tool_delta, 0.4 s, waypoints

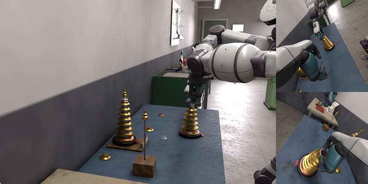R 331 420 1529, -2 100 -3, -54 -4 -84, 18, tips 24 31 133, 26 84 134, 9 55 79. L 279 315 1190, 0 100 3, 0 3 -100, 19, tips 24 -31 133, 25 -86 135, 9 -54 92. Base. Camera 603, 0 21 98, 100 -1 0

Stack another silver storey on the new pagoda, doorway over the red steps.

R501499507500500500485t500505498i501493498m500500500 L500500501500500500501t500500500i500500500m500500500 B500500500
